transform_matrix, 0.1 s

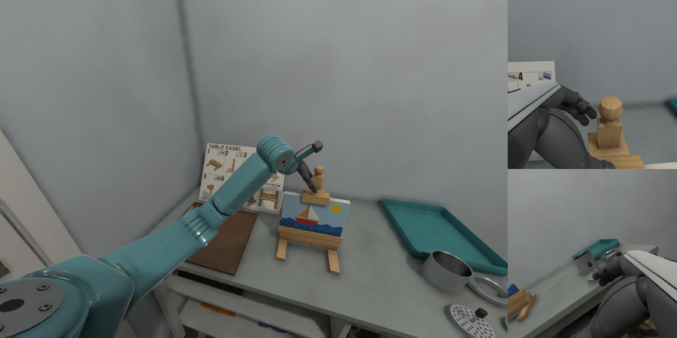R 412 -289 84, 34 90 -27, 94 -32 9, 96, tips 15 -12 123, 21 106 124, 4 106 125. L 676 202 257, 39 -51 -77, -79 -61 0, 62, tips 11 -9 124, 22 -86 125, 4 -86 125. Base. Head 38 26. Camera 187 56 535, 71 55 -44, 61 -79 0
right matrix: 0.005 0.942 0.336 0.412 0.286 -0.323 0.902 -0.289 0.958 0.092 -0.271 0.084; gripper: 0.096; thumb: 0.015 -0.012 0.123; index: 0.021 0.106 0.124; middle: 0.004 0.106 0.125
left matrix: 0.467 -0.793 0.391 0.676 -0.607 -0.609 -0.511 0.202 0.643 0.002 -0.766 0.257; gripper: 0.062; thumb: 0.011 -0.009 0.124; index: 0.022 -0.086 0.125; middle: 0.004 -0.086 0.125
base: 0.000 0.000 0.000
head: 0.662 0.455

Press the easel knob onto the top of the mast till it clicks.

left matrix: 0.465 -0.794 0.392 0.663 -0.609 -0.608 -0.510 0.217 0.643 -0.002 -0.766 0.280; gripper: 0.064; thumb: 0.014 -0.008 0.124; index: 0.022 -0.087 0.125; middle: 0.004 -0.087 0.125
head: 0.660 0.457
